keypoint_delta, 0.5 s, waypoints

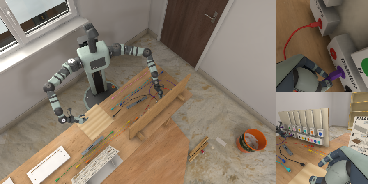R -382 1691 667, 44 62 65, 83 -1 -55, 15, tips 13 20 104, 13 59 105, 5 37 62, -8 34 55. L 317 1840 941, 6 53 -85, -52 -71 -48, 1, tips 12 -29 105, 13 -49 106, 5 -36 62, -8 -34 55. Base. Camera 1892, 4 88 48, 100 -5 0

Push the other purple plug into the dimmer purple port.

R500500500496500503503500498t500500500i500500500m500499500r500500500 L504497494503503502498497498t502478491i504522490m500500495r500500497 B500500500
